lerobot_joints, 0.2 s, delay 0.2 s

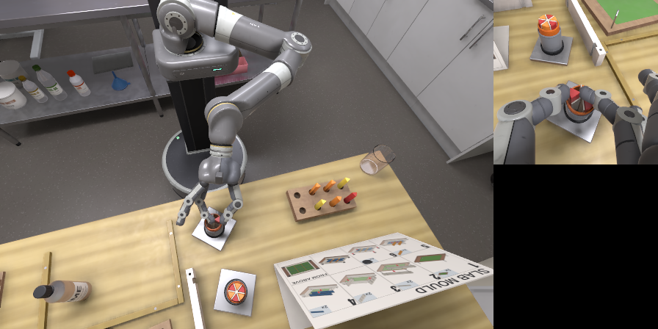R joints -73 101 -89 128 116 66 25, 673 -13 115, 74 -24 -63, -30 -95 1, 11, tips 0 -20 176, 30 94 176, 0 14 178, -30 95 176. Torso joints 882. Camera 856 -19 770, -44 18 -88, 25 97 7
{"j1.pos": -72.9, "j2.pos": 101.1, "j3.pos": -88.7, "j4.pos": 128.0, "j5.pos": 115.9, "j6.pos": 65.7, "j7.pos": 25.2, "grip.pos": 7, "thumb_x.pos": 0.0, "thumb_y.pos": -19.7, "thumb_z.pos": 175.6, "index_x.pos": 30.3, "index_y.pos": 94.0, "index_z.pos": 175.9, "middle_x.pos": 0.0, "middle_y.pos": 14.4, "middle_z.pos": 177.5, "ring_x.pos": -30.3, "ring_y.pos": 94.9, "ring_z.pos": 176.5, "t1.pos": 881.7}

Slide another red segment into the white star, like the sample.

{"j1.pos": -72.9, "j2.pos": 100.8, "j3.pos": -89.0, "j4.pos": 128.0, "j5.pos": 115.5, "j6.pos": 65.8, "j7.pos": 25.1, "grip.pos": 6, "thumb_x.pos": 0.0, "thumb_y.pos": -20.7, "thumb_z.pos": 175.1, "index_x.pos": 30.3, "index_y.pos": 94.1, "index_z.pos": 175.8, "middle_x.pos": 0.0, "middle_y.pos": 14.5, "middle_z.pos": 177.6, "ring_x.pos": -30.3, "ring_y.pos": 95.4, "ring_z.pos": 176.3, "t1.pos": 881.6}
